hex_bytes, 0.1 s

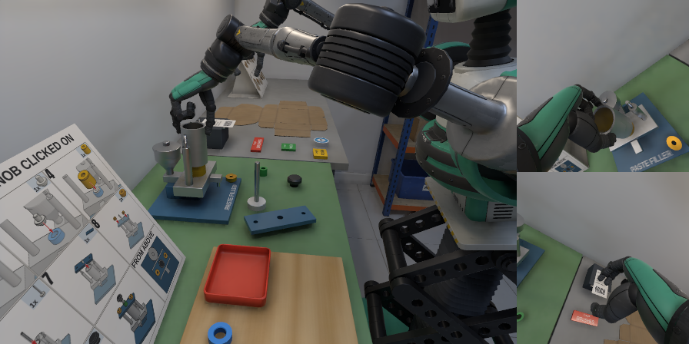R -30 151 927, 0 100 0, -96 0 27, 42, tips 15 18 124, 24 75 125, 6 76 125, -10 40 66, -22 39 59. L -142 235 667, -1 100 0, 99 1 -11, 32, tips 15 -14 124, 15 -79 125, 7 -44 67, -10 -40 60, -21 -39 54. Base. Camera 422, 1 46 89, 100 -2 0

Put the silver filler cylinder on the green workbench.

8008008008008008008FA8008008008008008008008008008008008008008008008028027D2800800800D167FB83580D7FC7C680D8008007E98008008007FC7F27F1800800800
